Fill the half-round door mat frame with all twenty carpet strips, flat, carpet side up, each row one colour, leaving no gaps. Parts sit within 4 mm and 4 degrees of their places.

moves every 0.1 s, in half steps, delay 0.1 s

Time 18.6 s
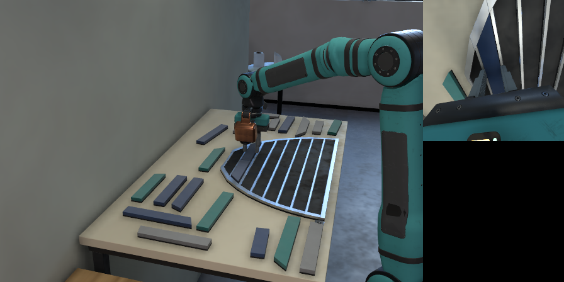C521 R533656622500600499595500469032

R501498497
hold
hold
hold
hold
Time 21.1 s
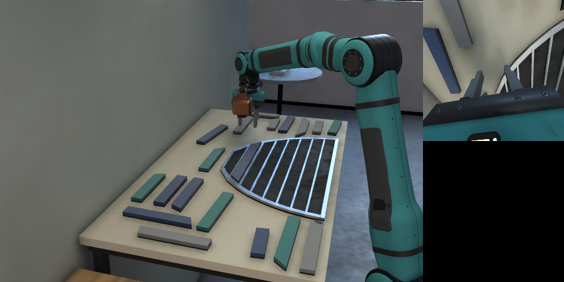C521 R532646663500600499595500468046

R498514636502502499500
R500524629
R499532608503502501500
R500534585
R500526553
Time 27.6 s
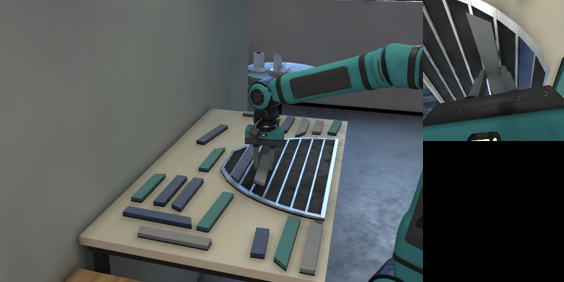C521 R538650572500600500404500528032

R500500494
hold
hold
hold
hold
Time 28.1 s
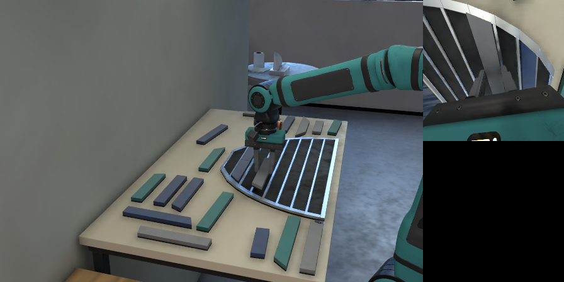C521 R538651570500600500405500531032

hold
hold
hold
R503498501
hold
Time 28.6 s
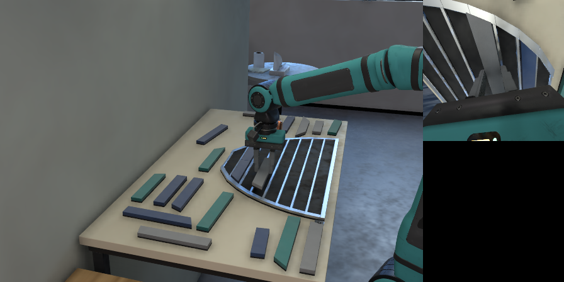C521 R538651570500600500405500531032

hold
hold
R501508497
R501516497
R502520499
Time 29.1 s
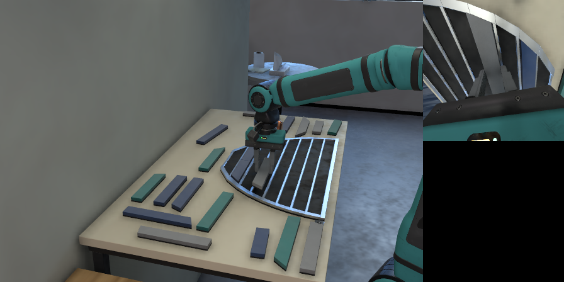C521 R538652571500600500405500531032

R502518499
R502518499
R499516498
R499512498
R502508499
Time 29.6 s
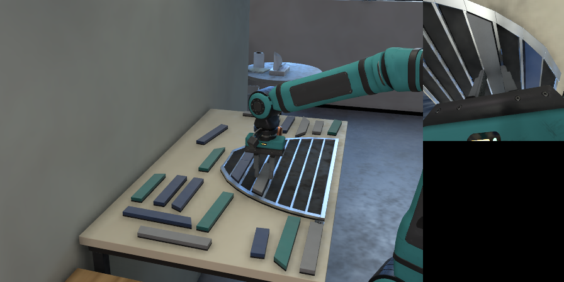C521 R538656571500600500405500531032

hold
R502500499
hold
hold
R502500499500500500515
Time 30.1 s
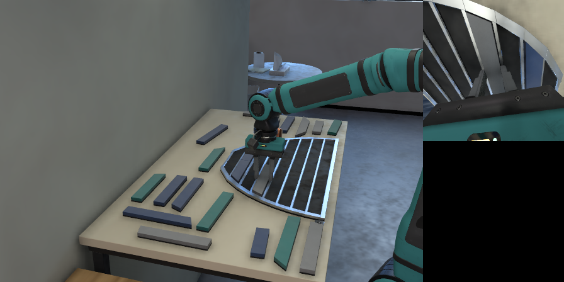C521 R538657571500600500405500531032

R502500499500500500507
hold
hold
R501490497
R501476497
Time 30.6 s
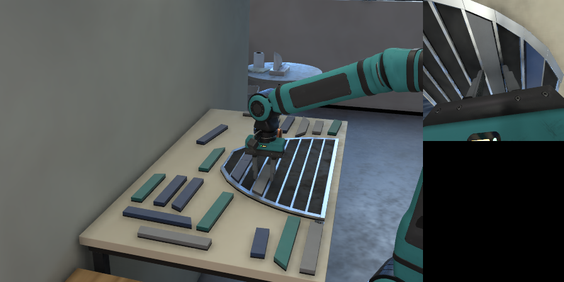C521 R538657571500600500405500531039

R506462506500500500507
R514452525
R530452553
R551458584
R565470611
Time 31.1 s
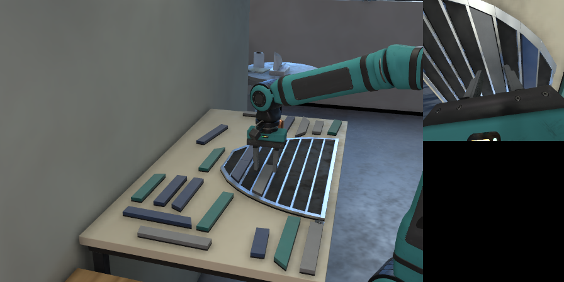C521 R541649577500600500405500531046

R574480625
R576490631
R579494632
R579498632
R579498632
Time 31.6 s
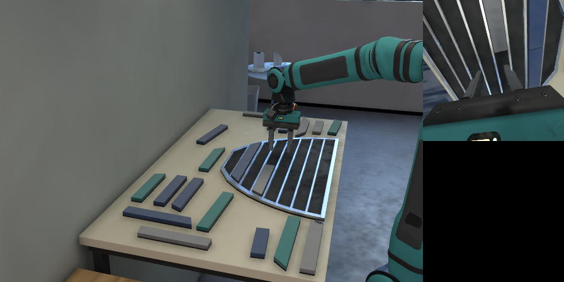C521 R557646604499600499405500531046

R579498632
R579500632
R579500632
R579500632
R579500632
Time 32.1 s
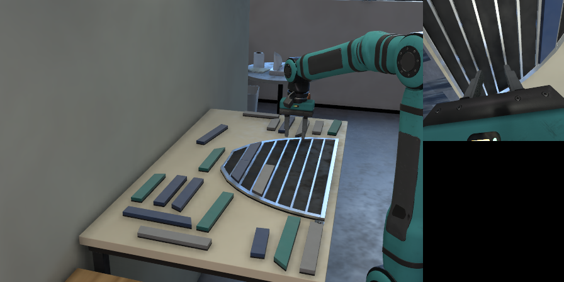C521 R574646634500600499405500531046

R579498632
R577500633
R576502631
R575510629
R574518625
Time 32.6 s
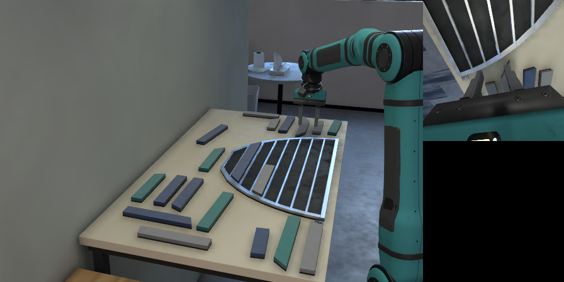C521 R591646664500600499405500531046

R567528615
R556536595
R541534569
R526526542
R513514521
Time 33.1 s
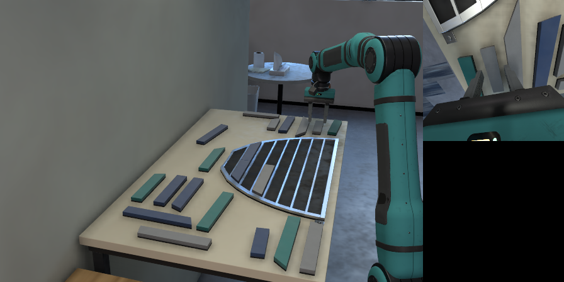C521 R604653686500600499405500531046

hold
hold
hold
hold
hold
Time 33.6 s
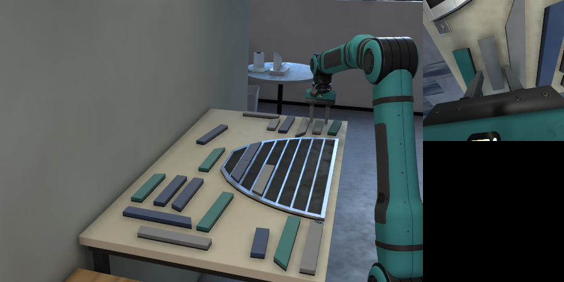C521 R605654688500600500405500531046

hold
hold
hold
R501496497
hold
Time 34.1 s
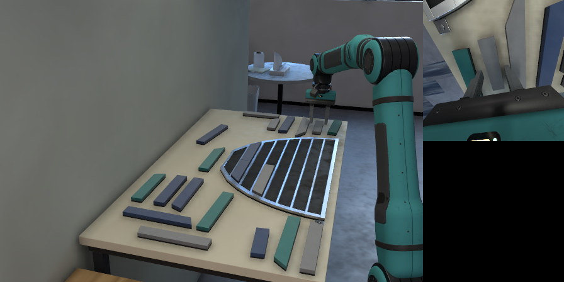C521 R605654688500600500405500531046

hold
R501500496
R501506496
R501510496
R499512498
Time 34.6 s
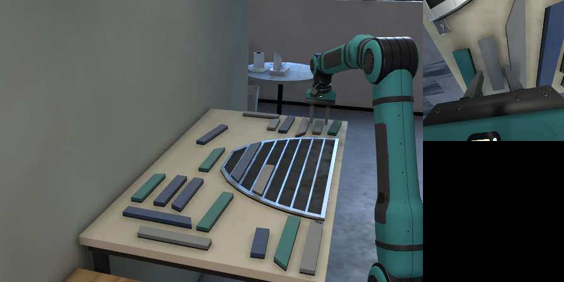C521 R605655687500600500405500531046

R499510498
R499510498
R501506497
hold
hold
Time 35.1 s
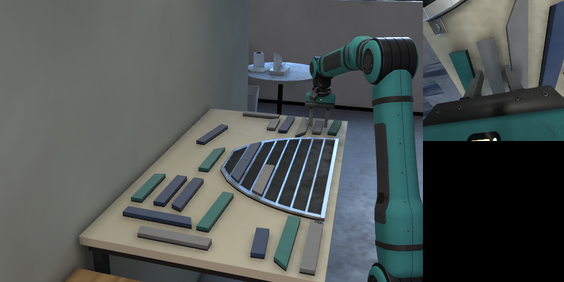C521 R605658687500600500405500531046

R501498497501500502460
R501498497501500502460
R501498497500500500467
hold
hold
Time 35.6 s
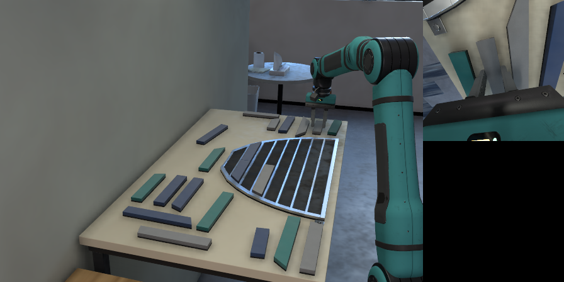C521 R605658687500600500405500531032

hold
R501480497
R499462496
R490450482
R476450464
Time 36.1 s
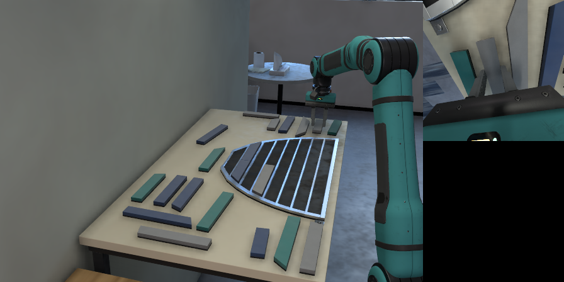C521 R605654687500600500405500531032

R454458431
R435466403
R419476381
R415484374
R413492373
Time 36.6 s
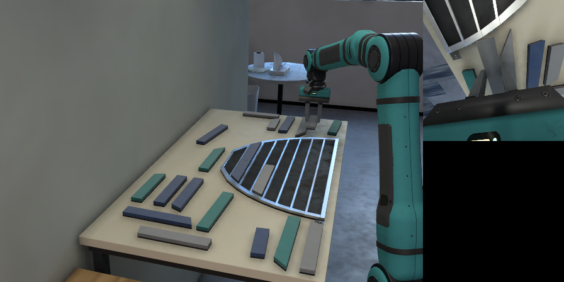C521 R592647669500600500405500531032

R413494373
R412496371
R412496371
R412498373
R412500373
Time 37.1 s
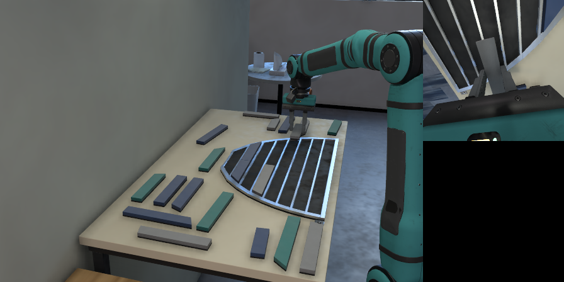C521 R572647641501600500405500531032

R416506376
R419510379498500501500
R431514396
R444514417
R464512447
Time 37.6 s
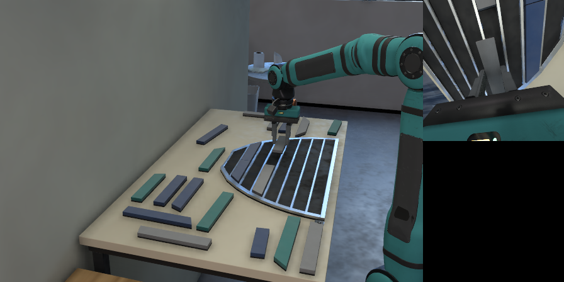C521 R555649615501600500405501531032

R479508467500500500500
R491502484
hold
hold
hold
